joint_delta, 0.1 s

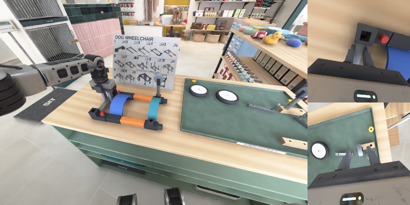R joints 80 80 -51 51 -107 90 -11, 402 -709 183, 32 -15 -94, -38 -93 1, 46. L joints 88 21 -101 52 -84 80 11, 592 186 16, 1 0 -100, -33 -95 0, 23. Torso joints 280. Base. Head -7 43. Camera 122 -10 408, 72 -9 -69, -12 -99 0

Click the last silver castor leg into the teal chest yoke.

R497503499506500497503500 L499497500494502504497477 B500500500
